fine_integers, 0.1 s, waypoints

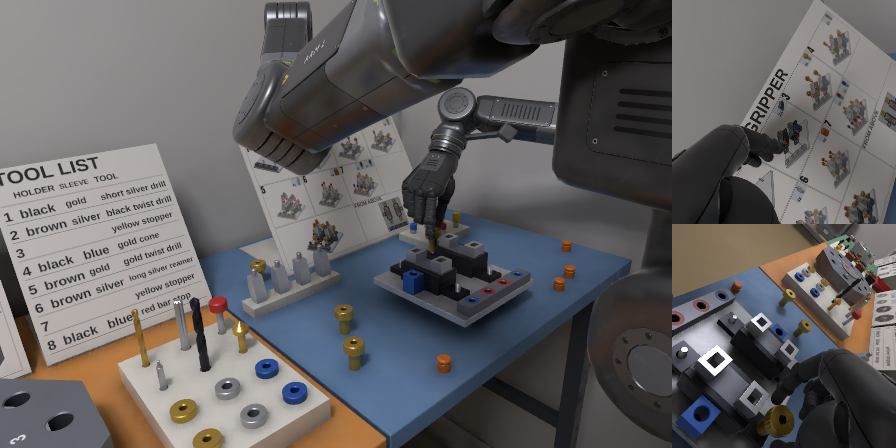R 460 -65 95, 0 1 -100, -38 93 1, 16, tips 6 25 124, 24 68 126, 6 45 70, -10 42 62, -22 40 56. L 660 83 252, 0 0 -100, -91 42 0, 96, tips 15 12 123, 21 -106 124, 4 -106 125, -13 -107 122, -28 -104 102. Base. Camera -187 456 425, 84 -42 -36, -46 -88 -4
46029,-6516,9502,6024,-30830,-151,1650,637,2482,12445,2401,6776,12554,641,4487,6994,-987,4215,6173,-2152,4041,5588,65956,8303,25183,-16850,26498,44,9600,1511,1204,12308,2109,-10569,12422,398,-10626,12528,-1252,-10685,12156,-2814,-10443,10218,0,0,0

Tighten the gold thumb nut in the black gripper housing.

46098,-6469,9584,6013,-30778,17,475,-7,3396,12446,3101,5910,12504,639,4482,6998,-991,4213,6186,-2090,4039,5457,65991,8304,25182,-16783,26535,73,9600,1503,1195,12310,2112,-10562,12425,395,-10616,12531,-1258,-10692,12153,-2815,-10435,10223,29,18,-1
